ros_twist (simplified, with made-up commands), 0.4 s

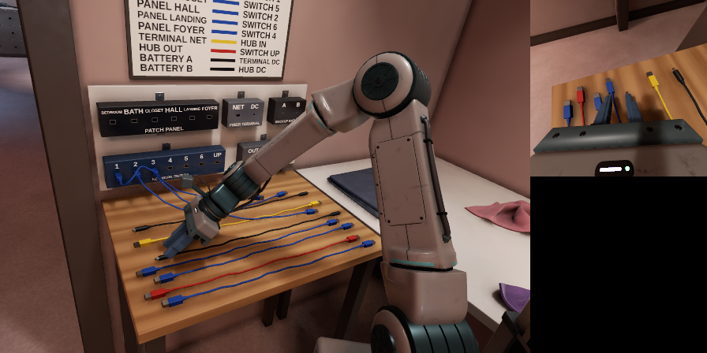R 505 -254 50, 63 27 -73, 38 -92 -1, 24. Base. Camera 300 335 555, 2 -89 -45, -99 -8 11

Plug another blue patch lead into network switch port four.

twist: {linear: {x: 0.057, y: 0.059, z: -0.036}, angular: {x: 0.02, y: -0.05, z: 0.37}}
gripper: {position: 0.024}
cmd_vel: {linear: {x: 0.000, y: 0.000}, angular: {z: 0.000}}
